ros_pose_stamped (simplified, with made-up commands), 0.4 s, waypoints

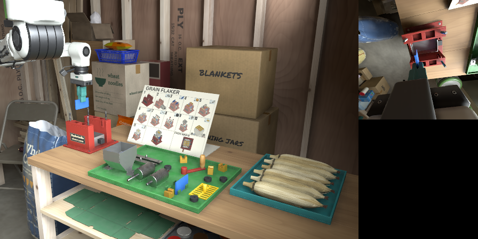R 780 357 220, -1 4 -100, -1 -100 -4, 4. Base. Camera -237 -798 544, 82 50 -27, 52 -85 2
pose: {position: {x: 0.7798, y: 0.3567, z: 0.2202}, orientation: {x: -1.000, y: 0.003, z: 0.003, w: 0.019}}
gripper: {position: 0.0038}
base: {forward: 0.0000, left: 0.0000, turn_left: 0.000}

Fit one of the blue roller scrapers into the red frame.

pose: {position: {x: 0.7870, y: 0.3820, z: 0.1717}, orientation: {x: -1.000, y: 0.003, z: 0.000, w: 0.024}}
gripper: {position: 0.0002}
base: {forward: -0.0005, left: 0.0000, turn_left: 0.000}
